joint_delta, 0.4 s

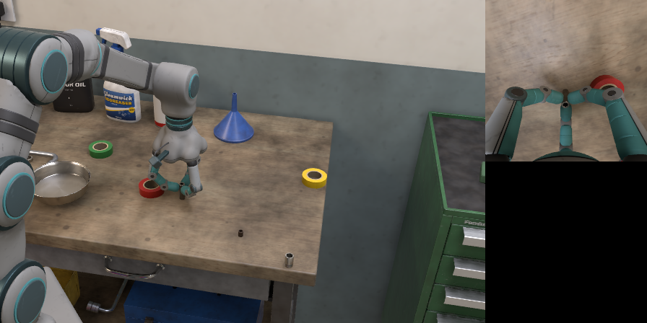R joints -37 10 21 90 0 58 -53, 494 267 925, 0 0 -100, 0 100 0, 11, tips 0 -16 161, 12 7 162, -13 7 162. Camera -52 -740 1771, 48 68 -56, 82 -57 3

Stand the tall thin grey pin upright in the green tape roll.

R500497498499500506500489t500504496i494497494m506497494
